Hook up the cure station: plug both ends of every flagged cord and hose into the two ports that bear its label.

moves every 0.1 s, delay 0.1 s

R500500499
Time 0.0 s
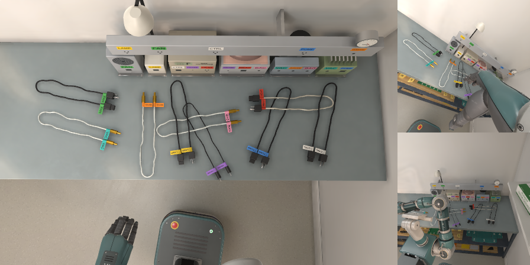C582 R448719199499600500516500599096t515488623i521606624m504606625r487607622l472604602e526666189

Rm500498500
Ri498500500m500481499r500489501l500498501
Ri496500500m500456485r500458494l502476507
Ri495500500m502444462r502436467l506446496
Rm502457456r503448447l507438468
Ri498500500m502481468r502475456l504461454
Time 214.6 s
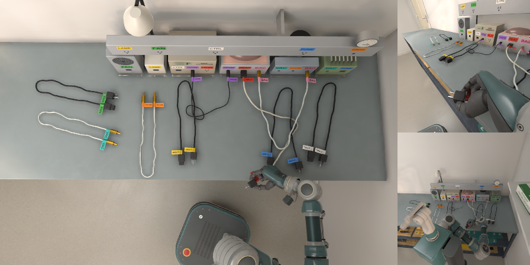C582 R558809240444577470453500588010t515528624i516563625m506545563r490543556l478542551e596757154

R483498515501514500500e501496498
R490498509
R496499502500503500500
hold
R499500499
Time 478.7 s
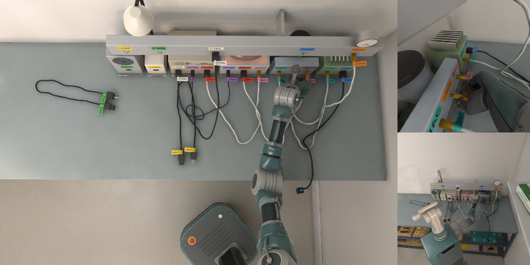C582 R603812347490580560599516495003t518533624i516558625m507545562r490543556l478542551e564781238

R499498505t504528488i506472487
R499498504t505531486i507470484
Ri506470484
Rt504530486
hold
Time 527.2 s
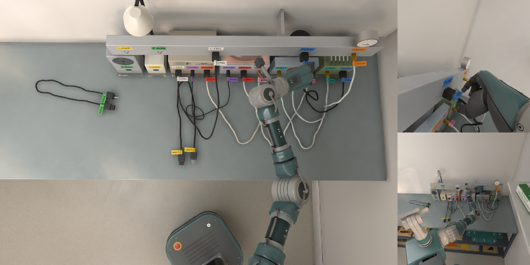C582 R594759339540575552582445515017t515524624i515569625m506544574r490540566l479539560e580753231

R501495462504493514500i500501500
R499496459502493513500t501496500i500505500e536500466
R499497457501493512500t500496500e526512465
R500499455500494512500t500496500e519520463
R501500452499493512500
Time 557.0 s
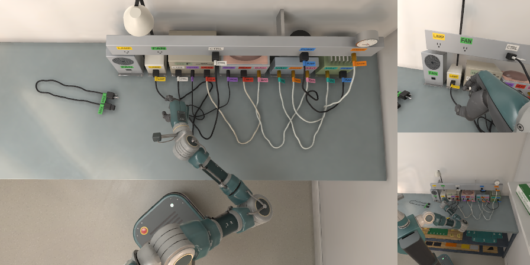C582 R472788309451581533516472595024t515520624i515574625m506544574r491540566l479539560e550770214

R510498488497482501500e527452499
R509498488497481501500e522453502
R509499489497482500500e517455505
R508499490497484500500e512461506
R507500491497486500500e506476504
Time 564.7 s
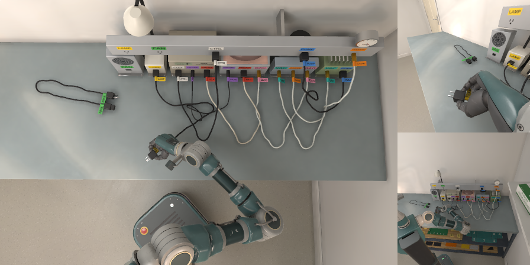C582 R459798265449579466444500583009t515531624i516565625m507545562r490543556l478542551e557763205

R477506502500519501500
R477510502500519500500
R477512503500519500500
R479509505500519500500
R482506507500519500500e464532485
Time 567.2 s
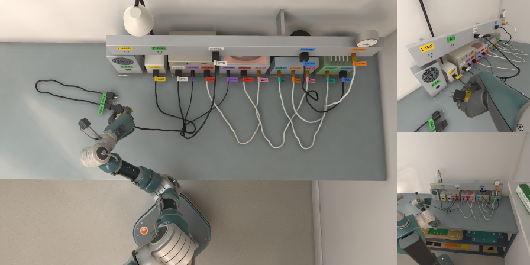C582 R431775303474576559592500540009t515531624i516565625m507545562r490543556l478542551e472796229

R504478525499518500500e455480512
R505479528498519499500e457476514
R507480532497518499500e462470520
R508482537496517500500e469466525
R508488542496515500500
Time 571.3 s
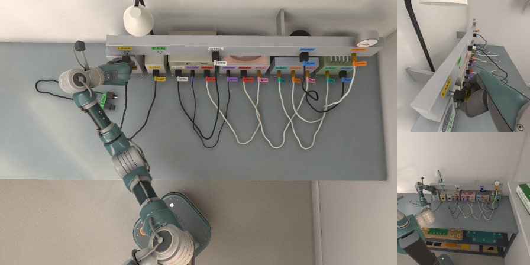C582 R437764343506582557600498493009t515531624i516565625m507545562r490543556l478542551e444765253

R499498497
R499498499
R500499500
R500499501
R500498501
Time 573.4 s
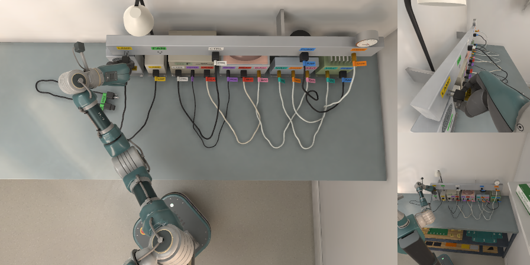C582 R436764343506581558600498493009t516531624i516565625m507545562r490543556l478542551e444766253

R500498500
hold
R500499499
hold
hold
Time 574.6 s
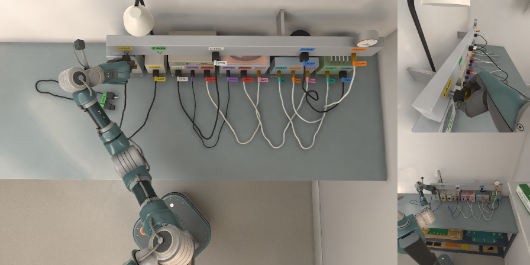C582 R437763344505582556600498494009t516531624i516565625m507545562r490543556l478542551e444764254

hold
hold
R500499500499499500500
R499499501498498500500
R498498504498498500500
R498499506
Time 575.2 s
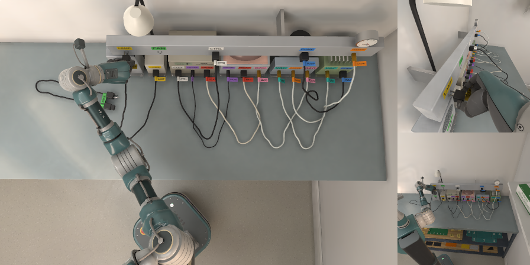C582 R437763344505583555600498495009t515531624i516565625m507545562r490543556l478542551e444764254

R497499507
R496499507
R497500505
hold
hold
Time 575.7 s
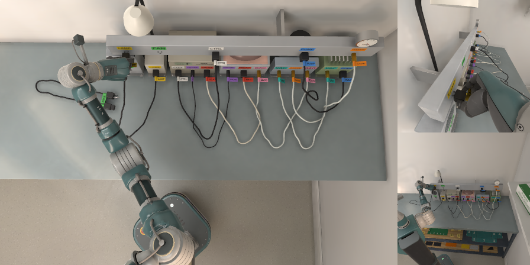C582 R436763346505584554600497495009t515531624i515566625m507545562r490543556l478542551e443761256

R500501500t504529487i506467485
R502501497t503522492i504475491
R502500497t500508498i501491498
Rt499500500i500501500
Rt499499500i500502500
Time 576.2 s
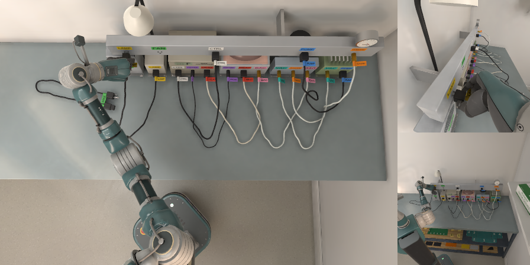C582 R437763346504584554600498495010t515531624i515566625m507545562r490543556l478542551e443762255

R500499498t500499500i500502500
Rt500498500i500502500
Rt500493500i500505500m500499502r500499502l500499501
Rt500491500i500507500m500499506r500497503
Ri500504500m500498507r500498506l501498505
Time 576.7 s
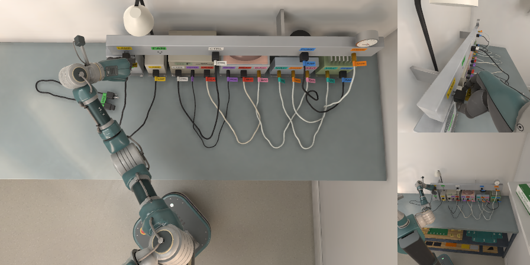C582 R437763346504584554600498496017t514525624i515571625m507544563r490542557l478542551e443763255

Rm500499507r500499504l500499503
R500499498499499499500t501499500m500500506r500500503l501499506
R499499498497498493500r500501504l500499504
R499499498496496487500m500501503l501499504
R498499498496495483500l500500502
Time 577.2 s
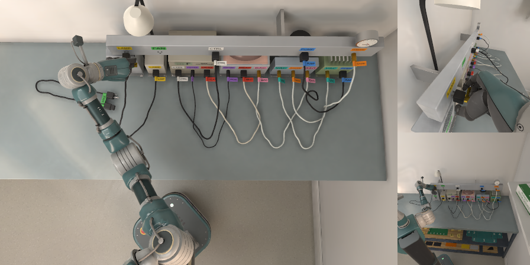C582 R437763346509585552600491498024t515520624i515574625m507543573r490540563l479539558e444762256

R498500498495495482500r500500502
R498500498496495482500
R498500497496495483500r500499501
R498501494497495483500
R498500491498496482500t500502500i500497500
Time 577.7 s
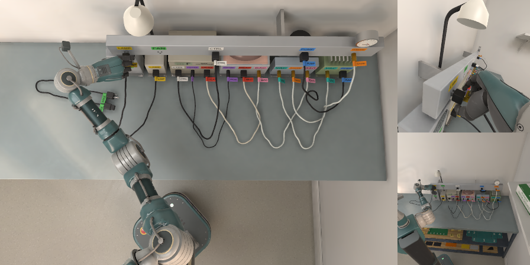C582 R436763345532582547591460509024t515520624i515574625m507544574r490540566l479539559e445762256

R499501489498497483500t500504500i500495500
R499501488499498485500t500504500i500495500
R499500491499498491500t500504500i500495500
R500499496t500503500i500496500
Rt500501500i500499500
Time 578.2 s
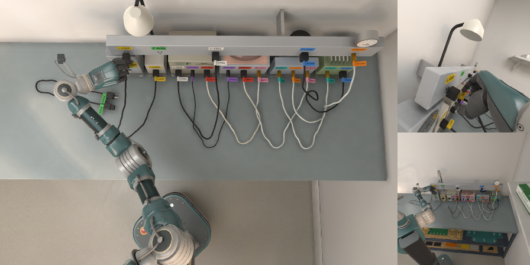C582 R436764341549574547578439515017t515524624i515569625m507544574r490540566l479539559e447767255

Rt500506499i501493498m500500499r500500499
Rt500501500i500498500m499500500r499500500
Rt500504499i501495499
Rt501513496i502486496m500500498r500501498l500500498
Rt500502501i500498501m500500501r500500501l501500500
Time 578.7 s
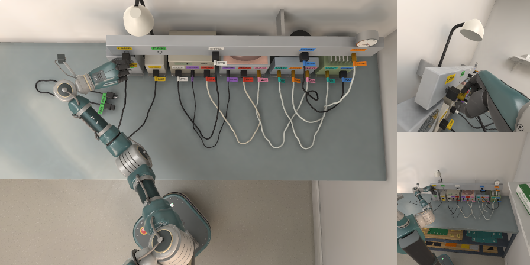C582 R437764341548574547578439515010t515529624i516564625m506544574r490540566l478539559e447767255

Rt499500501i499500501r500500501
R500499498t499497501i499504501r500500501
Rt501514496i502486495m500500498r500500498l500500499
Rt503525490i505475489m500500497r500500497l500500497
Rt500501502i500501502m500500501r500500501l500500501
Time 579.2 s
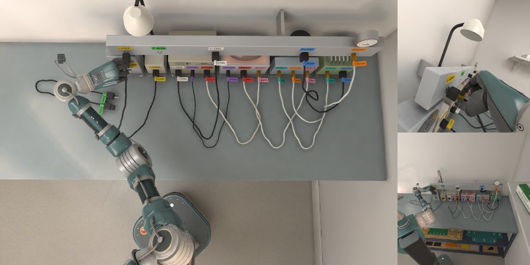C582 R436764341548574547578439515000t515536623i516555623m506544573r490540565l479539559e447767255

Rt500501500i500502501m500500501r500500501l500500501
Rt500500501i500502501m500500499r500501500l500500501
Rt499503499i500497499r500501498l500500498
R500500503m500500497r500500497
R499500506r500500498
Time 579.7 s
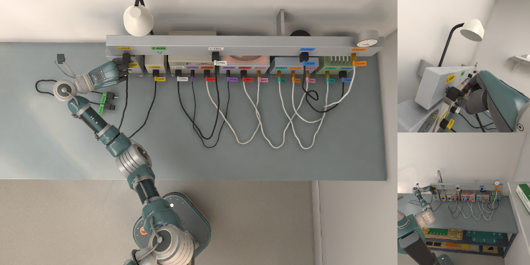C582 R436764342549574546578439515000t515539623i517554624m506544571r490541564l478539558e447766255

R498501509t501503499
R498502512
R498502513
R498503514t501502500
R499504514
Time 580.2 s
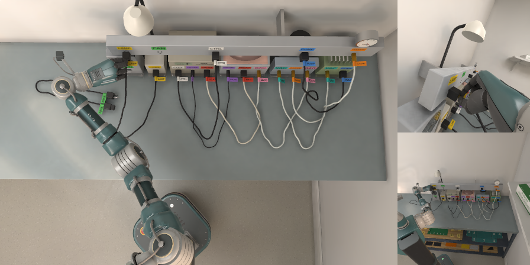C582 R435763344549574546578439514000t515540622i516555624m506544571r490541563l478539557e445762256

R498505513
R498506514
R497506514
R497507514
R498506513
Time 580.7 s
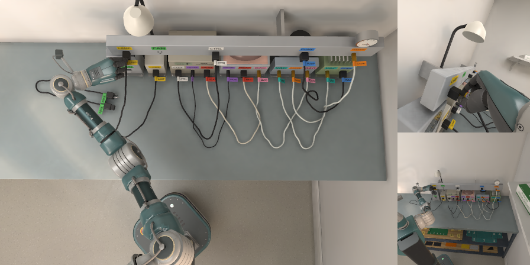C582 R435763344550574545578439513000t516542623i516558625m506544571r490541563l478539557e443759257

R503503508
R507499503
R507499499
R505500497
Rt499502499i500498499
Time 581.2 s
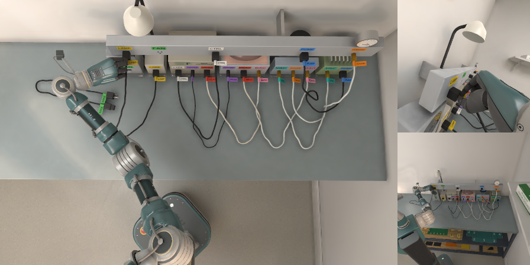C582 R436763344549574546578439515000t516540623i516555624m506544570r490541563l478539557e445763256

hold
Ri500498500
Rt499503499
Rt499502499i500499500
Rt500501500
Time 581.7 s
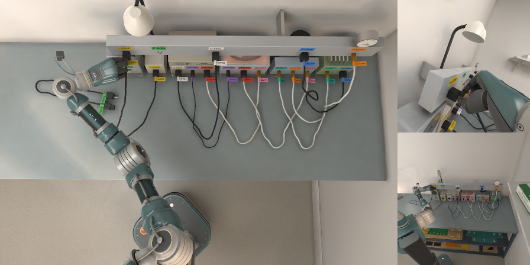C582 R436763344548574547578439515000t517539623i516554624m506544570r490541563l478539557e446764256

Rt500499500i500501499
Ri500502500
R502501498t499498500i500503500
Rt499497500i500504500
Rt498492501i499508501m500500501r500500501
Rt497490501i499509501m500500502r500500502l500500501
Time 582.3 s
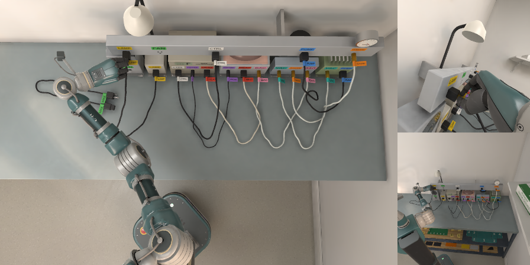C582 R436763343548574547578439515000t518538623i517556624m506544570r490541563l478539557e446765256

Rt497489501l500500502
R500498498501500500500t498495501i499504501m500500502r500500502
R499497497t500497500i499505501m500500502
R495491491501499502500t500494500i499510501r500500501
R493486484502498505500t500494500l501500501
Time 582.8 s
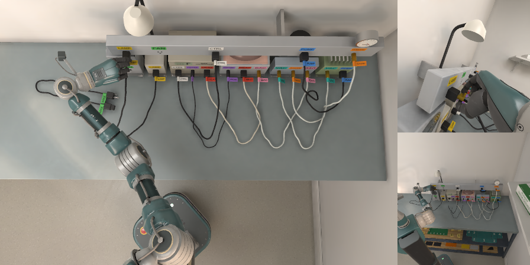C582 R437763343549574547578439515013t515526624i515566625m506544573r490541565l478539559e447765256

R495486479505496509500i500505500
R499490479507495512500
R502493481506495514500
R503495484505496515500
R502497488504498515500
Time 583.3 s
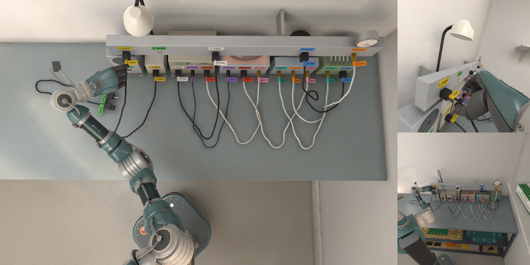C582 R434757334528577557588455517023t515520624i515573625m506544574r490541566l479539560e449774249

R502499490503499516500
R503499491502499516500e501506495
R503499491502499516500e501505495
R503499492502499516500
R502500492502499516500
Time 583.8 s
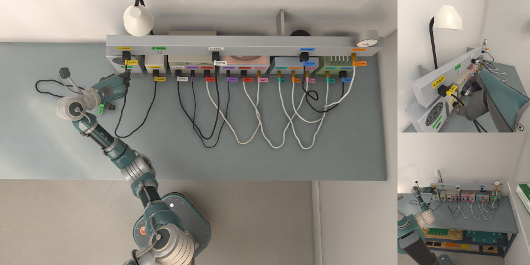C582 R434757330506579561596480517023t515520624i515573625m506544574r490541566l479539560e449777246

R502500493501500513500
R502499494501500509500
hold
R500500498500500501500
hold
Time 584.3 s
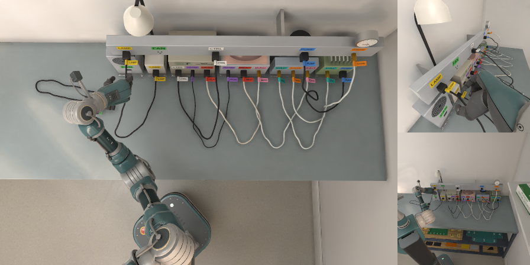C582 R435757328489577563598499518023t515520624i515573625m506544574r490541566l479539560e448779243

R500499498
hold
B503503501
B510509503
B518517505
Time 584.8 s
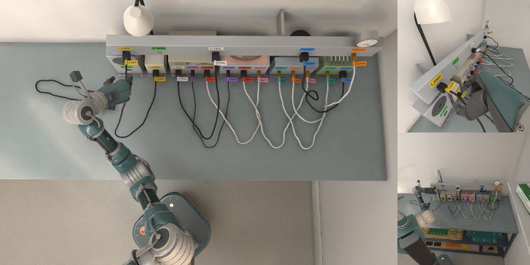C582 R434757328489577563598500518023t515520624i515573625m506544574r490541566l479539560e447779243

B526524507
B533530509
B538535510
B542539511
B546542512
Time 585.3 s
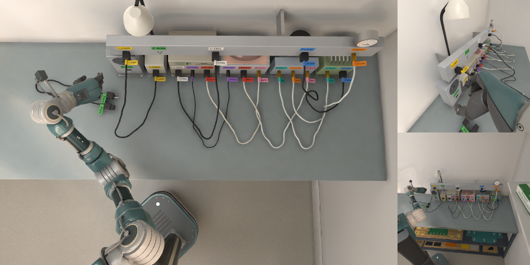C582 R406757328487577562598499521023t515520624i515573625m506544574r490541566l479539560e425779244

B548545513
B550547513
B550547514
B550546514
B548544513
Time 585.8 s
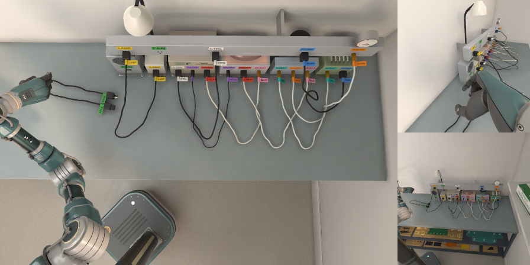C582 R361757327484577562597499526023t515520624i515573625m506544574r490541566l479539560e386779244

B545542512
B541538511
B536533510
B530528508
B524522506
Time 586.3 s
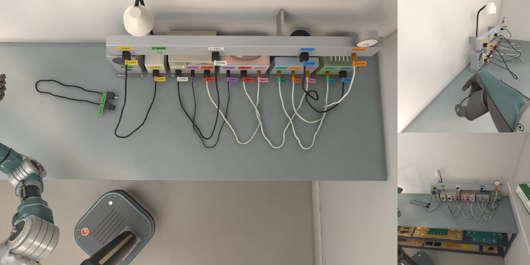C582 R323757325482577561595499530023t515520624i515573625m506544574r490541566l479539560e350779243

B517516504
B510509503
hold
hold
hold
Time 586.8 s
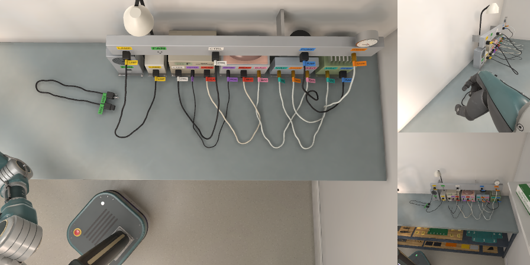C582 R313757324481577561595499531023t515520624i515573625m506544574r490541566l479539560e338779242

hold
hold
hold
hold
hold
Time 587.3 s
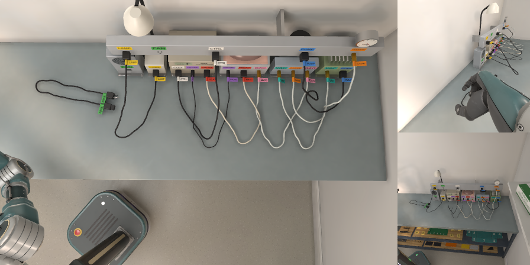C582 R313757324481577561595499531023t515520624i515573625m506544574r490541566l479539560e338779242

R507504497500505500500
R514509496499510500500
R520513496498515500500
R523515496498518500500
R525516496498519500500
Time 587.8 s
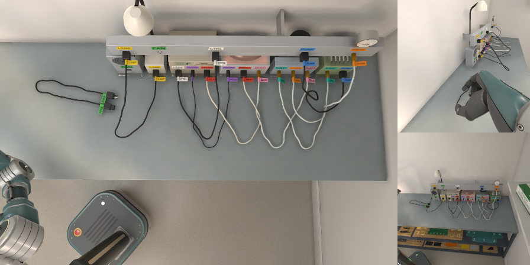C582 R320762323491578562599500515023t515520624i515573625m506544574r490541566l479539560e338780241

R525516496498519500500e498501497
R526516496498519500500e493499493
R525516495498519500500e490498492
R525516495498519500500e489496494
R525517496498519500500e490495496
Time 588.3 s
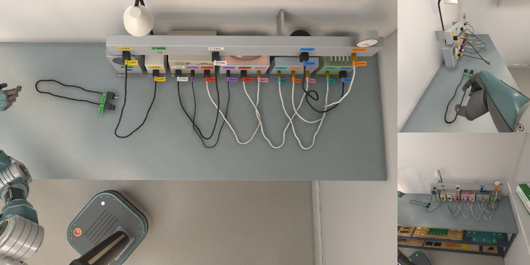C582 R334771321512580558598500480023t515520624i515573625m506544574r490541566l479539560e336780238

R526516497499519500500e491493498
R526516497499519500500e491492501
R526516496498519501500e492491504
R526516496498519501500e493491506
R526516497499519501500e494490508
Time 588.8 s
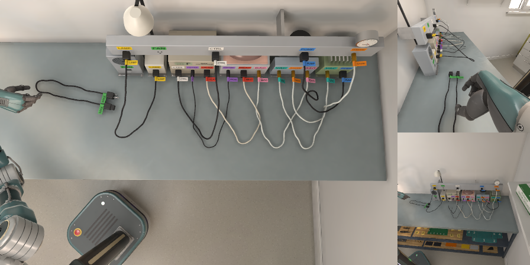C582 R351781320532583546583500444023t515520624i515573625m506544574r490541566l479539560e331776238

R526516497499519501500e495489510
R526516497499519501500e497488513
R526515497499519501500e499487515
R526512497499519502500e500485518
R527509497499519502500e501484520
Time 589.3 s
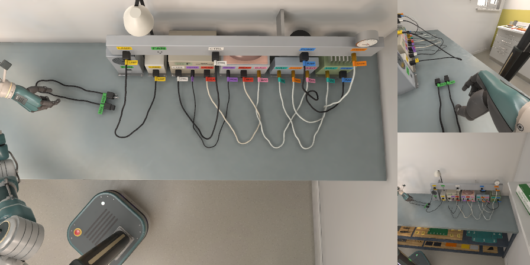C582 R364789319543584533561500421023t515520624i515573625m506544574r490541566l479539560e329771242

R527508497499519502500e503483522
R527507497499519502500e506482523
R527509497499519502500e509483523
R527513497500519501500e513485524
R527518497500519501500e518489524
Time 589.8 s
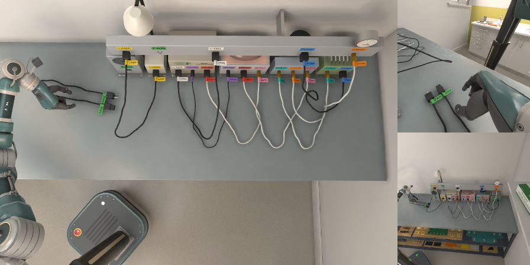C582 R378795317549586515529500404023t515520624i515573625m506544574r490541566l479539560e331763253

R527522497500518502500e521490524
R523522497500515502500e519490521
R516519498500511501500e516490517
R508511498500506501500
hold
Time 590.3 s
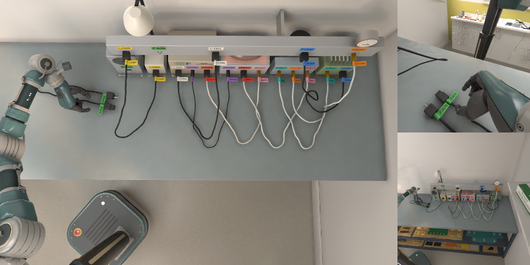C582 R390806316549587501502500400023t515520624i515573625m506544574r490541566l479539560e340758263

hold
hold
R511505498t501499500i500501500e506499503
R522511497e510499506
R531517497501499500500t500499500e515504507
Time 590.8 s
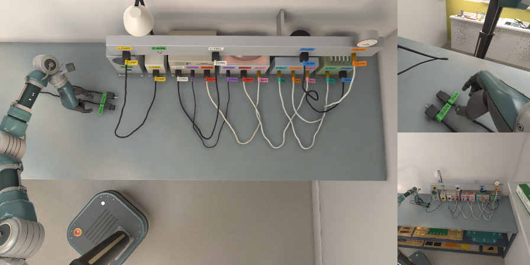C582 R393808316548588501502500400024t515520624i515574625m506544574r490541566l479539560e341757264

R532521497t500499500i500501500
R523522497
R512518498
R504510498
R501503499
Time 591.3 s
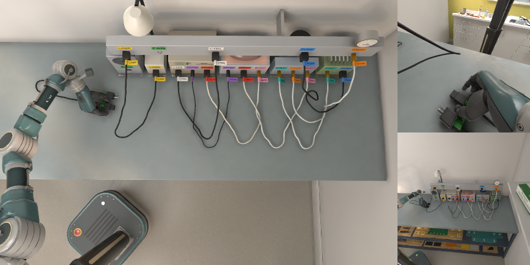C582 R405819315548587501502500400025t515519624i515575626m506544574r490541566l479539560e349761266

R500500499
hold
Rt500503500i500497500
Rt500505500i500495500
Rt500505500i500495500
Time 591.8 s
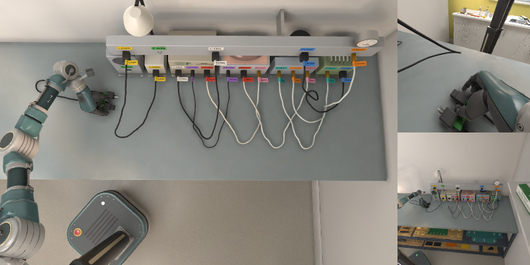C582 R405819316548588502502500400023t515520624i515574626m506544574r490541566l479539560e349761266

Rt500504500i500495500
Rt500504500i500495500
Rt500504500i500495500
Rt500504500i500494500
Rt499500500i500499500
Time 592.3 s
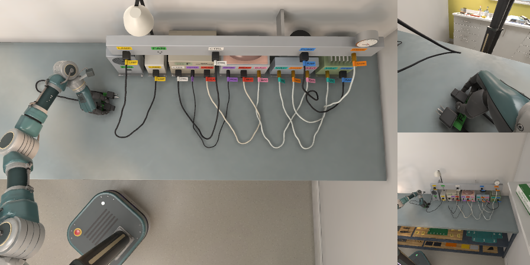C582 R405819316548588502502500400014t515526624i515567626m506544574r490541566l479539560e349761266

Rt501512497i502487496m500500499r500500499l500500499
Rt502525491i504475490m500500497r500500497l500500497
R500498498t504535485i506467484
R500490498t504533486i505469485m500500497r500500497
R500480498500499500500t504533487i505468485m500500497r500500497l501501498
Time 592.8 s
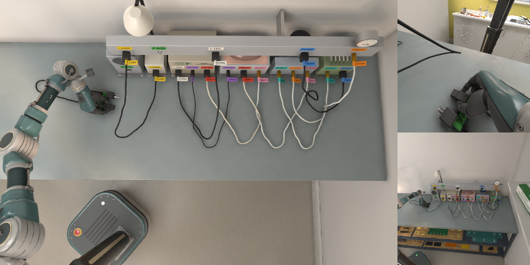C582 R405818316548588502502500400010t515529624i515564625m506544571r490540563l479539557e349761266

R499473497500495499500m500500497l501501498
R499473495500491498500t505532486m500500497r500500497l501501498
R497482494500487497500m500500497r500500497l500500498
R498493494500484496500e481509481
R498498494501483496500m500500497r500501497l500500498
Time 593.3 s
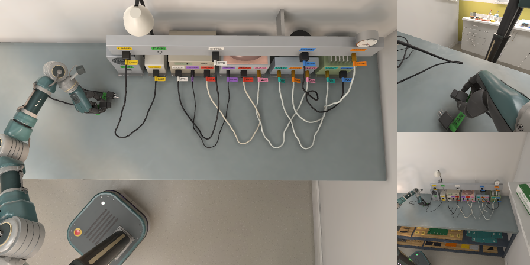C582 R404808314550586509518500402009t514530624i516564625m506544567r490540559l479540554e341762262

R498499494501483496500
R498499493501483496500m500500497l500501498
R499500493502484496500
R499500494502484497500t506532487m500501498r499501499e492517474
R499499494502484497500e498522472
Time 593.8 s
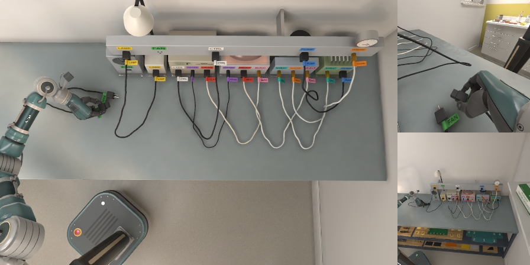C582 R403808313550582527547500412010t514530624i516564625m506544563r490541557l478541552e332769248

R499499494502484497500e503525470
R499499494502484497500e506524471
R499500495502487498500e507519476
R499500496501491499500e506514483
R499500498501495499500
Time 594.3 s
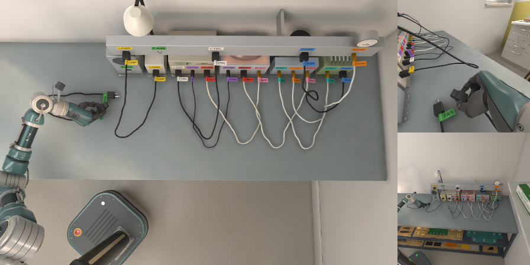C582 R402807311544579543569500428010t515529624i516564625m506545562r490542556l478541551e332780232

hold
R500499499
R501499498500500500500t507532486r500501499l500501499
hold
R500498498500499500500
